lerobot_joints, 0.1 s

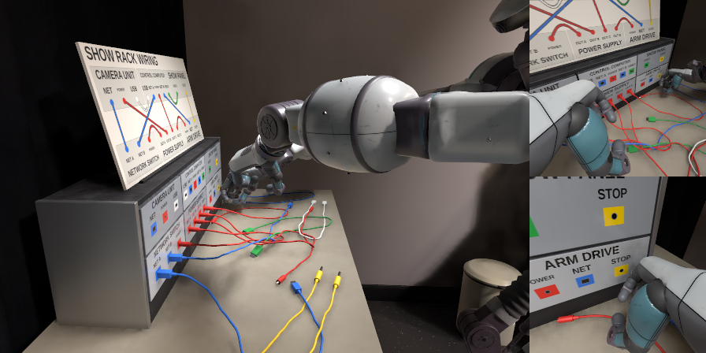R joints 103 49 -93 86 37 -44 111, 934 -277 833, 33 42 -84, 79 -61 0, 12, tips 24 35 133, 26 80 135, 9 54 93. L joints 120 53 -95 101 95 -40 34, 783 118 1007, -16 -44 -88, -94 35 0, 21, tips 24 -30 133, 25 -87 135, 9 -55 93. Torso joints 421. Base. Camera 697 961 1275, 8 -96 -26, -100 -8 -1
{"right_j1.pos": 103.5, "right_j2.pos": 49.2, "right_j3.pos": -93.4, "right_j4.pos": 86.0, "right_j5.pos": 37.1, "right_j6.pos": -43.9, "right_j7.pos": 111.2, "right_grip.pos": 10, "right_thumb_x.pos": 23.7, "right_thumb_y.pos": 35.2, "right_thumb_z.pos": 132.8, "right_index_x.pos": 26.0, "right_index_y.pos": 79.9, "right_index_z.pos": 135.0, "right_middle_x.pos": 8.9, "right_middle_y.pos": 54.4, "right_middle_z.pos": 92.8, "left_j1.pos": 119.9, "left_j2.pos": 53.1, "left_j3.pos": -95.4, "left_j4.pos": 100.5, "left_j5.pos": 95.2, "left_j6.pos": -40.4, "left_j7.pos": 34.1, "left_grip.pos": 18, "left_thumb_x.pos": 24.0, "left_thumb_y.pos": -29.5, "left_thumb_z.pos": 133.3, "left_index_x.pos": 25.2, "left_index_y.pos": -87.5, "left_index_z.pos": 135.4, "left_middle_x.pos": 8.7, "left_middle_y.pos": -54.7, "left_middle_z.pos": 93.1, "t1.pos": 421.4, "forward.pos": 0.0, "left.pos": 0.0, "turn_left.pos": 0.0}

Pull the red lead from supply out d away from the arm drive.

{"right_j1.pos": 102.8, "right_j2.pos": 48.8, "right_j3.pos": -93.3, "right_j4.pos": 85.3, "right_j5.pos": 36.2, "right_j6.pos": -43.4, "right_j7.pos": 111.6, "right_grip.pos": 11, "right_thumb_x.pos": 23.7, "right_thumb_y.pos": 34.9, "right_thumb_z.pos": 133.7, "right_index_x.pos": 25.7, "right_index_y.pos": 80.9, "right_index_z.pos": 135.0, "right_middle_x.pos": 8.9, "right_middle_y.pos": 54.5, "right_middle_z.pos": 92.9, "left_j1.pos": 119.8, "left_j2.pos": 53.0, "left_j3.pos": -95.4, "left_j4.pos": 100.3, "left_j5.pos": 95.4, "left_j6.pos": -40.4, "left_j7.pos": 33.8, "left_grip.pos": 18, "left_thumb_x.pos": 24.0, "left_thumb_y.pos": -29.3, "left_thumb_z.pos": 133.3, "left_index_x.pos": 25.2, "left_index_y.pos": -87.0, "left_index_z.pos": 135.4, "left_middle_x.pos": 8.8, "left_middle_y.pos": -53.9, "left_middle_z.pos": 92.9, "t1.pos": 421.5, "forward.pos": 0.0, "left.pos": -0.1, "turn_left.pos": 0.0}
